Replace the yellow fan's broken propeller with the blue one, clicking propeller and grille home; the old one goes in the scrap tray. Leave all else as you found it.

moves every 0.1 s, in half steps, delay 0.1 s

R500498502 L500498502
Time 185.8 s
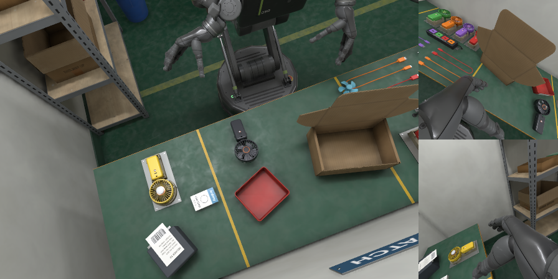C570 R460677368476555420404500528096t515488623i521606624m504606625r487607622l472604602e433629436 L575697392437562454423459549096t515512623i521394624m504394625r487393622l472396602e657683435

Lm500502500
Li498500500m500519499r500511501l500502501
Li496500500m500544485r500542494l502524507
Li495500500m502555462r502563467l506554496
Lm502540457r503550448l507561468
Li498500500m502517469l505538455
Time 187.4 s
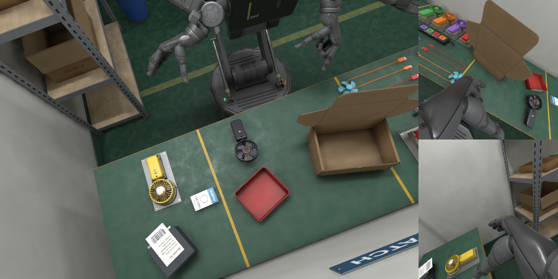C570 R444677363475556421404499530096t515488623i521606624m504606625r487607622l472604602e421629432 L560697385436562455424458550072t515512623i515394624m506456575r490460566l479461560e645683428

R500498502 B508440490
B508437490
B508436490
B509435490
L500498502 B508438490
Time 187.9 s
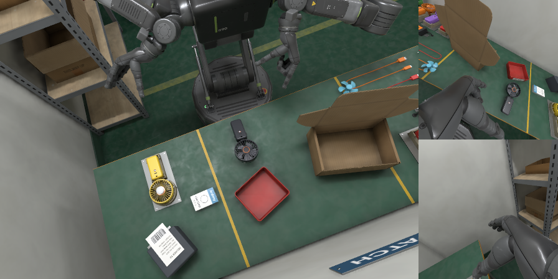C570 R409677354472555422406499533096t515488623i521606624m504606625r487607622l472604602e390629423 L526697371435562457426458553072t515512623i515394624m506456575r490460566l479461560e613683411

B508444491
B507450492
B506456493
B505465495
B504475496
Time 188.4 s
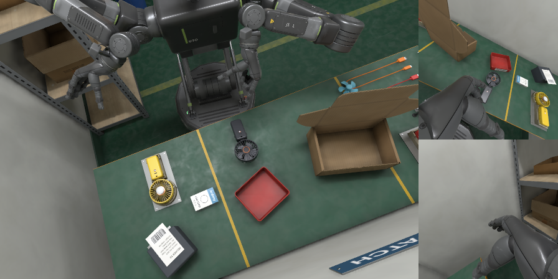C570 R379677346470556422407500536096t515488623i521606624m504606625r487607622l472604602e361629416 L496697360434563459427458555072t515512623i515394624m506456575r490460566l479461560e584683397

B502486498
hold
hold
hold
hold
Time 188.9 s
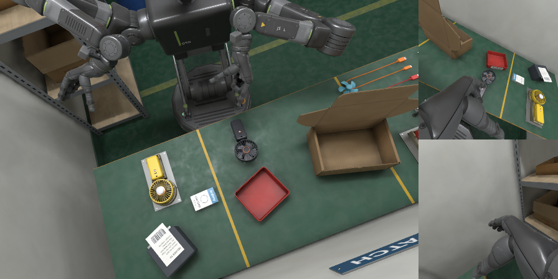C570 R375677345469555422407499536096t515488623i521606624m504606625r487607622l472604602e355629415 L492697359433562459428458555072t515512623i515394624m506456575r490460566l479461560e577683394

hold
hold
hold
hold
hold
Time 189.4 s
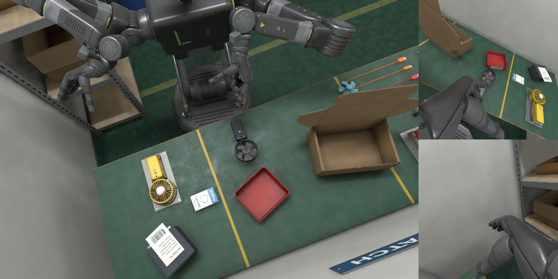C570 R374677345470556423407500536096t515488623i521606624m504606625r487607622l472604602e354629415 L491697358433563460428458555072t515512623i515394624m506456575r490460566l479461560e577683394

R500498502
R492500499500500498500
R484502498501500494500
R474504496501500492500
R465506493502500488500
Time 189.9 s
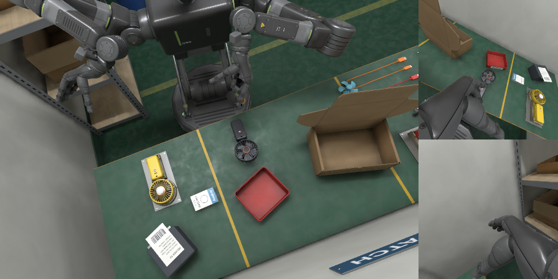C570 R372678344471557423407502536096t515488623i521606624m504606625r487607622l472604602e352631415 L491697358433563460428458555072t515512623i515394624m506456575r490460566l479461560e577683394

R459512490504500486500
R452520485504498484500
R448528482505496483500
R449538478507492481500
R454546473507488481500
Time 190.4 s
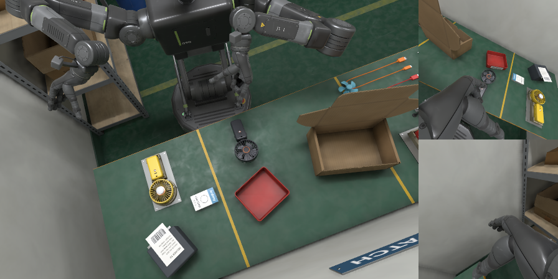C570 R361683340481563425407513535096t515488623i521606624m504606625r487607622l472604602e340643419 L491697358433563460428458555072t515512623i515394624m506456575r490460566l479461560e577683394

R463558466509484481500e448600496
R474568458509480481500e452614483
R489576450511476483500e462618470
R509580441510470485500e474618458
R528582434510464489500e486618447
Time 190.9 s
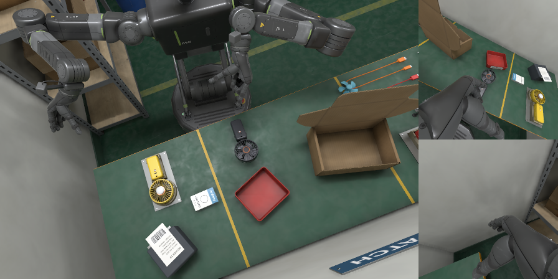C570 R355700330504571429405526520096t515488623i521606624m504606625r487607622l472604602e328669417 L491697358433563460428458555072t515512623i515394624m506456575r490460566l479461560e577683394

R551578429507460493500
R574572426507456497500e514602421
R594564425506452501500e527594413
R610550426501450506500e536578412
R619542433500448510500e544562414
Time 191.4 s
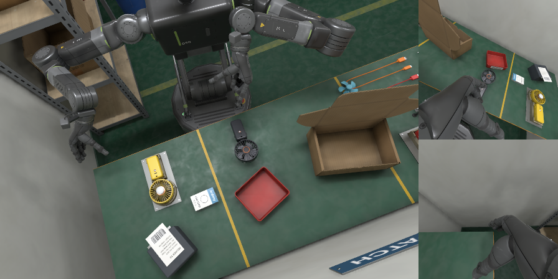C570 R373719312532575442405529485096t515488623i521606624m504606625r487607622l472604602e329697400 L491697358433563460428459555072t515512623i515394624m506456575r490460566l479461560e577683394

R626530440498448514500e552548413
R625516448495452517500e555534417
R624508456491454519500e556524424
R614500467491460519500e555514433
R603496475491464517500e551508441
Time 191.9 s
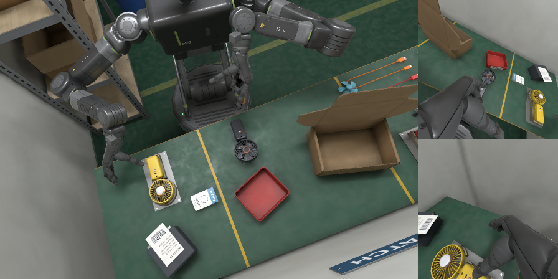C570 R404726298543579456417515446096t515488623i521606624m504606625r487607622l472604602e342708378 L491697358433563460428458555072t515512623i515394624m506456575r490460566l479461560e577683394

R592492482491468517500e546500450
R575494487492474515500e538500461
R556490490492480511500e531498470
R537494498495488507500e519498481
R518496501497494504500
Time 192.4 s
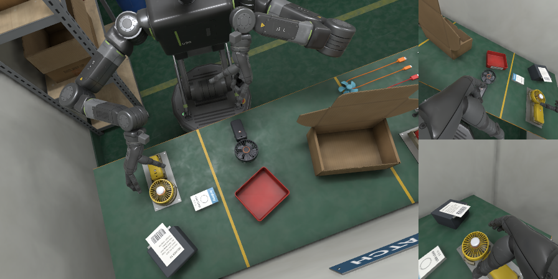C570 R423725294542582461431501428096t515488623i521606624m504606625r487607622l472604602e353709367 L491697358433563460428458555072t515512623i515394624m506456575r490460566l479461560e577683394

hold
hold
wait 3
R499496504
hold
hold
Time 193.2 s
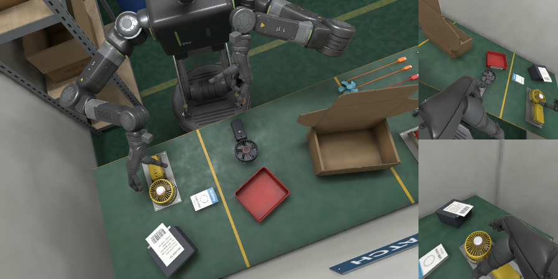C570 R424725294542582461432500427096t515488623i521606624m504606625r487607622l472604602e354708366 L491697358433563460428458555072t515512623i515394624m506456575r490460566l479461560e577683394

hold
R503500496503500505500
R505506491509500509500
R508510485514500514500
R511514481517500519500
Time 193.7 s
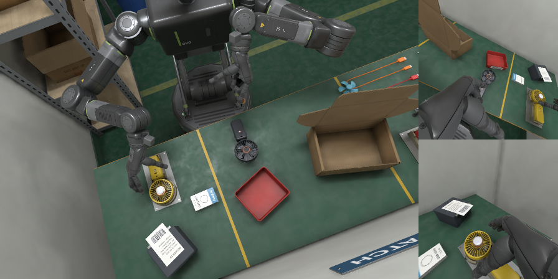C570 R425726293539585464432500427096t515488623i521606624m504606625r487607622l472604602e355708364 L491697358433563460428458555072t515512623i515394624m506456575r490460566l479461560e577683394

R512516477519500521500
R512520476521500523500
R512518476523500524500
R512518477521500523500
R511524479515500519500
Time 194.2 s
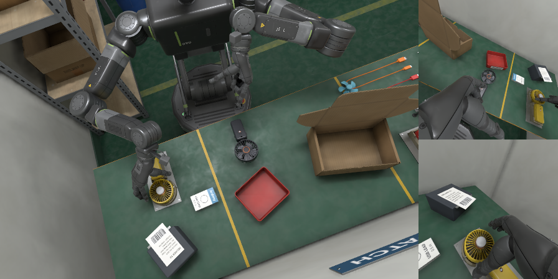C570 R427731287521596481432501427096t515488623i521606624m504606625r487607622l472604602e367706356 L491697358433563460428458555072t515512623i515394624m506456575r490460566l479461560e577683394

R511530483510500512500e533494485
R507530491505500507500e517494493
R503524496e507494497
R502516500
hold
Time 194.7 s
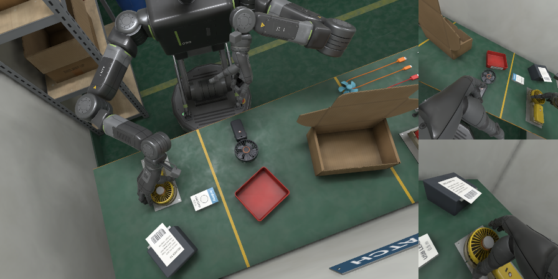C570 R428738284514598487432500427096t515488623i521606624m504606625r487607622l472604602e374704352 L491697358433563460428458555072t515512623i515394624m506456575r490460566l479461560e577683394

hold
Rt500502501i500498501m500497500r500497500l500498501
Rt500505501i500495501m500495500r500495500l500497502
Rt500504501m500495500r500495500
Rt500506501i500494500m500495500r500495500
Rt500506500i500495500m500495500r500495500l500497502
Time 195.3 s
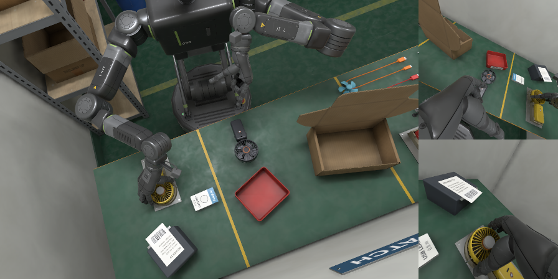C570 R429739284514598487432500427094t515492624i521601625m504602625r488602622l472602604e374704352 L491697358433563460428458555072t515512623i515394624m506456575r490460566l479461560e577683394

Ri500495500m500495500r500495500l500496502
Rt500504500i500495500m500495500r500495500
Rt500499500i500499500m500495500r500495500
Rt500511501i500495501m500498500r500495500l501495502
Rt501532499i499485501m500493500
Rt502551493i499474500m500488499r500494500
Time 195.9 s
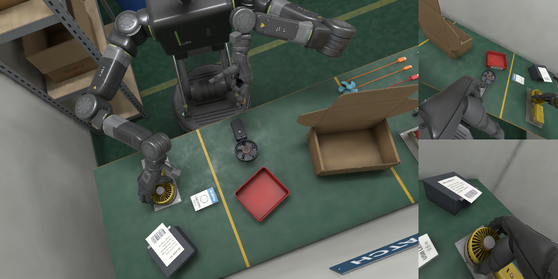C570 R428739284514598487432500427084t515497624i521596625m504596625r488593622l472597606e374704352 L491697358433563460428458555072t515512623i515394624m506456575r490460566l479461560e577683394

Rt503554491i499471500m500485500r500492500l500498501
Rt503553490i499470499m501483499l500498501
Ri499469499m501483499r501493500
Rr501493500
hold
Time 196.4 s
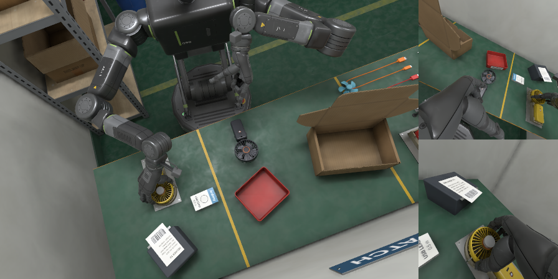C570 R429739284513598487432500427080t515501625i522595626m504596625r487590621l473591608e374704352 L491697358433562460428458555072t515512623i515394624m506456575r490460566l479461560e577683394

hold
R498494500
R498488500
R498484500
R500478500
R500474500
R500472500
R499488504r501495500
